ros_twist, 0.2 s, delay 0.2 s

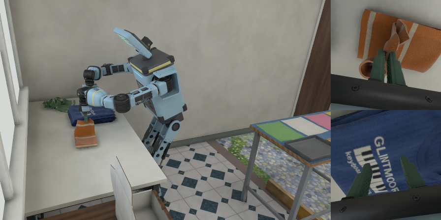R 453 -264 944, 0 0 -100, -100 1 0, 50. L 552 73 923, 0 0 -100, 5 100 0, 6. Base. Camera 805 1793 1769, -41 -82 -40, -90 43 6

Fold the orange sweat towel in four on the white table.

right_twist: {linear: {x: 0.000, y: 0.000, z: 0.000}, angular: {x: 0.00, y: 0.00, z: 0.00}}
right_gripper: {position: 0.050}
left_twist: {linear: {x: -0.004, y: -0.050, z: -0.080}, angular: {x: 0.19, y: 0.01, z: -0.03}}
left_gripper: {position: 0.005}
cmd_vel: {linear: {x: 0.000, y: 0.000}, angular: {z: 0.00}}
